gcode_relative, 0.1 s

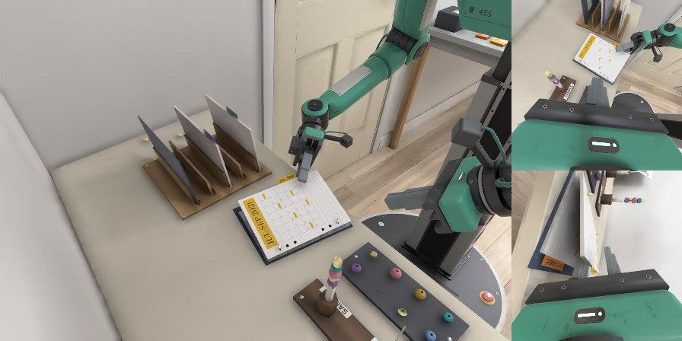R 413 -225 62, 80 55 -24, 7 31 95, 30. L 460 10 221, 14 -73 -67, -98 -18 0, 0. Base. Camera 851 152 617, -46 -58 -67, -77 64 -2

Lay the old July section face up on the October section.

T1 G91 G1 X0.1 Y1.5 Z-0.9 A-3.3 B0.6 C0.0 S67.1
T2 G91 G1 X0.0 Y0.0 Z0.0 A0.0 B0.0 C0.0 S0.3
